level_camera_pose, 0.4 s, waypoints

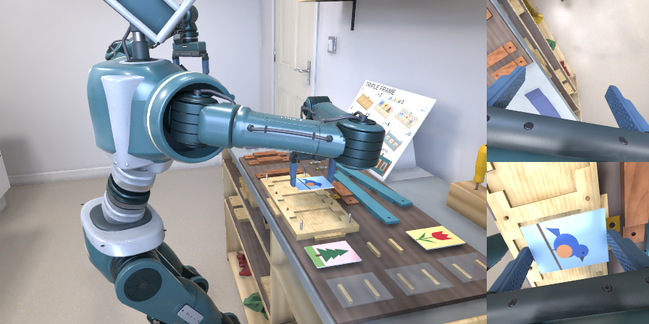R 183 431 948, -3 100 2, 98 2 21, 101. L -186 189 1307, 0 100 -1, -87 1 49, 110. Base. Camera 515, -1 36 93, 100 2 0
R546608487497600502598502521101 L453547577500600499413501549110 B500500500

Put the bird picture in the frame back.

R535610507496600503597503522091
